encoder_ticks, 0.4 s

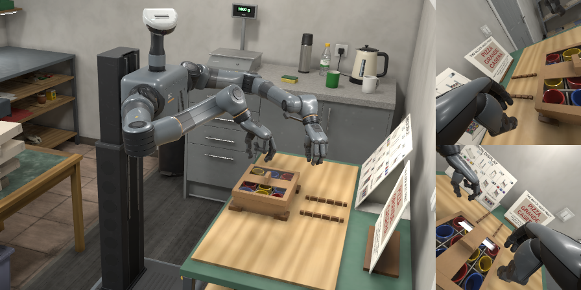R joints 47 79 -38 140 58 -84 69, 505 -179 215, 1 -3 -100, 100 2 1, 40, tips 17 18 124, 26 75 125, 6 75 124, -13 40 67. L joints 65 54 -61 95 83 -49 4, 660 65 128, 2 -12 -99, -66 75 -10, 24, tips 16 -27 123, 25 -68 124, 6 -67 124, -13 -41 67. Torso joints 635. Base. Camera 824 -1721 878, -27 89 -37, 95 31 5
2586,2951,1613,3646,2706,1097,2832,40,17,18,124,26,75,125,6,75,124,-13,40,67,2792,2658,1356,3125,2987,1496,2096,24,16,-27,123,25,-68,124,6,-67,124,-13,-41,67,635,0,0,2048

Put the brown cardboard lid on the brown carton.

done
